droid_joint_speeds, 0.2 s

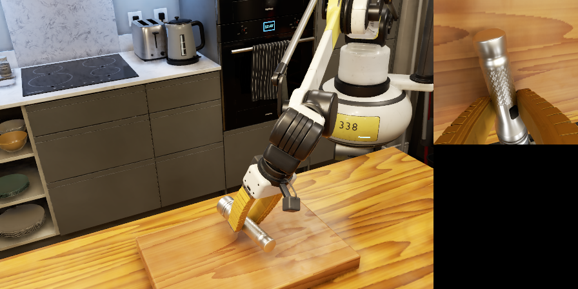R joints 4 73 112 -25 94 122, 780 -165 80, -10 -42 -90, 81 -57 17, 26. Torso joints 254. Camera 1465 78 639, -82 -35 -45, -37 93 -5

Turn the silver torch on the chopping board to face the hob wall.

[0.02, 0.38, -0.26, 0.05, 0.22, 0.47, 0.97, 0.000]
